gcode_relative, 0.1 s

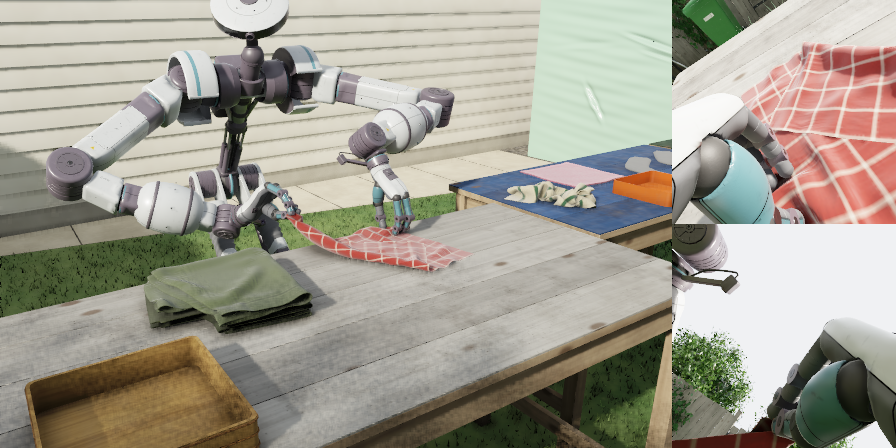R 646 -128 890, 95 26 -17, 12 21 97, 0, tips 20 51 153, 31 61 154, 6 62 155. L 726 135 821, 0 0 -100, -98 -17 0, 33, tips 21 -30 153, 30 -85 155, 6 -82 154. Base. Camera 2004 -803 1383, -81 48 -33, 52 86 -2

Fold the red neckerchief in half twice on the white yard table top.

T2 G91 G1 X0.0 Y0.0 Z0.0 A0.0 B0.0 C0.0 S24.5
T2 M100 (thumb) 0.0 -2.0 0.1
T2 M100 (index) 0.0 1.1 0.1
T2 M100 (middle) 0.0 1.2 0.0
